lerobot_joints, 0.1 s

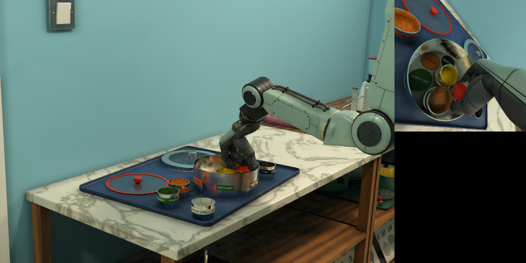R joints -2 3 100 -16 -76 1, 559 -32 46, -17 -25 -95, 98 -8 -16, 37, tips 19 17 149, 20 93 150, 8 54 76, -14 52 67. Torso joints 762. Base. Camera -486 1218 566, 68 -69 -24, -71 -71 3
{"j1.pos": -2.4, "j2.pos": 2.7, "j3.pos": 100.0, "j4.pos": -15.9, "j5.pos": -75.9, "j6.pos": 1.0, "grip.pos": 32, "thumb_x.pos": 18.9, "thumb_y.pos": 17.3, "thumb_z.pos": 148.8, "index_x.pos": 19.7, "index_y.pos": 93.2, "index_z.pos": 150.0, "middle_x.pos": 7.8, "middle_y.pos": 54.2, "middle_z.pos": 76.1, "ring_x.pos": -13.6, "ring_y.pos": 52.0, "ring_z.pos": 67.4, "t1.pos": 761.7, "forward.pos": 0.0, "left.pos": 0.0, "turn_left.pos": 0.0}

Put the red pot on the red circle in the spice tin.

{"j1.pos": -2.4, "j2.pos": 2.7, "j3.pos": 100.7, "j4.pos": -15.9, "j5.pos": -76.6, "j6.pos": 0.7, "grip.pos": 34, "thumb_x.pos": 19.0, "thumb_y.pos": 17.2, "thumb_z.pos": 148.7, "index_x.pos": 19.8, "index_y.pos": 94.0, "index_z.pos": 150.0, "middle_x.pos": 7.8, "middle_y.pos": 54.3, "middle_z.pos": 76.1, "ring_x.pos": -13.6, "ring_y.pos": 52.1, "ring_z.pos": 67.4, "t1.pos": 761.8, "forward.pos": 0.1, "left.pos": 0.0, "turn_left.pos": 0.0}
